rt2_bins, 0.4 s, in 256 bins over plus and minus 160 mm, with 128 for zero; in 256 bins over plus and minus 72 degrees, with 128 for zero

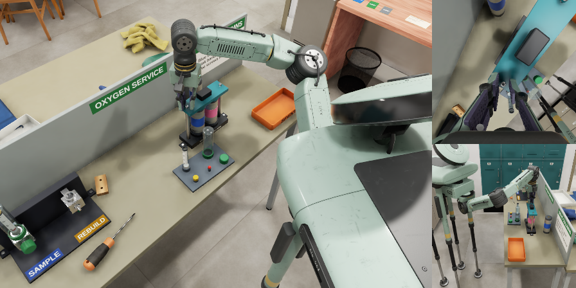R 617 298 194, 0 0 -100, -43 -90 0, 19. Base. Camera -168 407 961, 61 -16 -78, -23 -97 3

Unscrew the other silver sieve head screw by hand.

0 128 129 127 128 128 51 215 128 128 128
